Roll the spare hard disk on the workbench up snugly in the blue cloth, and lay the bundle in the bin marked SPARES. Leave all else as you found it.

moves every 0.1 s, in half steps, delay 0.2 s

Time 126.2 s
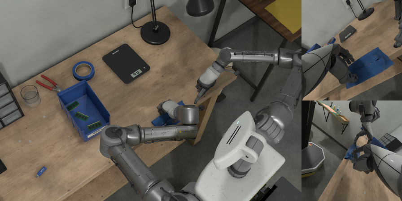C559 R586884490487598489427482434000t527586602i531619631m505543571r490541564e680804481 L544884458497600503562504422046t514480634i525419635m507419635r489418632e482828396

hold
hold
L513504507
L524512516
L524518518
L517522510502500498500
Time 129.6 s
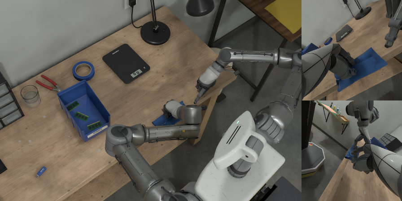C559 R586884490487598488427482434000t527586602i531619631m505543571r490541564e680804481 L549890462498600503563504422010t517462633i525437635m507435635r489441631e487831398

hold
Lt500501501
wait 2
L500492498
L500486498
L500480498
L500478496
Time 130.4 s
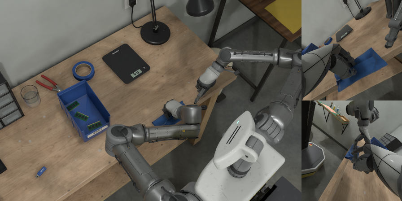C559 R586884490487598488427482434000t527586602i531619631m505543571r490541564e680804481 L549889462498600503563504422011t516463634i525436635m507436635r489441631e487830399

Lt500503500i500497501m500497501r500492500
hold
L500498498m500498500r500493500
Li500499500
Lt500501500i500499500m500499500
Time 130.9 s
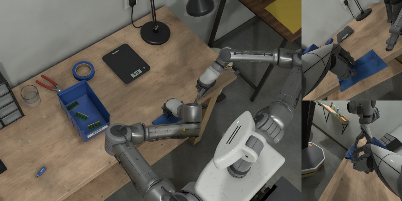C559 R586884490487598488427482434000t527586602i531619631m505543571r490541564e680804481 L548886462498600503563504422016t516466634i525434636m507433636r489433631e487829399

L502498498502500502500t499504500i500495500m500496500r500496500
Lt499507500i500492500m500492500r500493500
L504498500502500502500t498510500i500490500m500490500r500490500
L502498500504500502500t498511500i500490500m500489500r500489500
L502498500504500504500t498511500i500490500m500490500r500489500
